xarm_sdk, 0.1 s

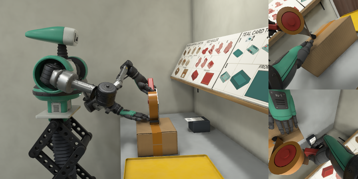R 541 -3 292, 74 -49 -46, 12 77 -62, 17, tips 15 27 125, 21 57 125, 4 60 125, -12 56 122, -30 57 109. L 432 -39 84, 36 -10 -93, -89 27 -37, 26, tips 56 -103 75, 28 -141 99, 6 -148 109, -15 -139 103, -40 -122 86. Base. Camera 419 -1351 503, 1 99 -14, 100 -2 -6
right.set_servo_cartesian([541.2, -3.2, 291.9, -126.7, 38.9, -148.6])
right.set_gripper_position(151)
right.move_thumb(15.1, 26.7, 124.8)
right.move_index(20.9, 57.2, 125.3)
right.move_middle(3.7, 60.5, 125.1)
right.move_ring(-12.5, 56.1, 121.6)
right.move_little(-29.7, 57.1, 109.2)
left.set_servo_cartesian([431.8, -39.1, 84.1, -158.3, 0.4, -106.5])
left.set_gripper_position(232)
left.move_thumb(55.9, -103.4, 74.9)
left.move_index(28.1, -141.2, 99.2)
left.move_middle(6.3, -147.9, 108.5)
left.move_ring(-14.6, -139.3, 103.2)
left.move_little(-39.7, -122.1, 85.9)
base.move(0.0, 0.0, 0.0)

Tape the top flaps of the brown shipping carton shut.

right.set_servo_cartesian([542.0, 17.5, 293.2, -130.1, 40.7, -150.8])
right.set_gripper_position(22)
right.move_thumb(26.4, 62.8, 109.8)
right.move_index(20.2, 47.1, 122.0)
right.move_middle(3.8, 56.6, 123.7)
right.move_ring(-12.5, 54.6, 120.9)
right.move_little(-27.7, 53.1, 108.2)
left.set_servo_cartesian([395.4, -33.7, 79.5, -161.9, 0.1, -111.5])
left.set_gripper_position(230)
left.move_thumb(55.9, -103.2, 74.9)
left.move_index(27.3, -142.5, 97.9)
left.move_middle(4.3, -150.9, 104.5)
left.move_ring(-17.6, -144.3, 98.2)
left.move_little(-40.0, -121.9, 86.1)
base.move(0.1, 0.0, 0.0)
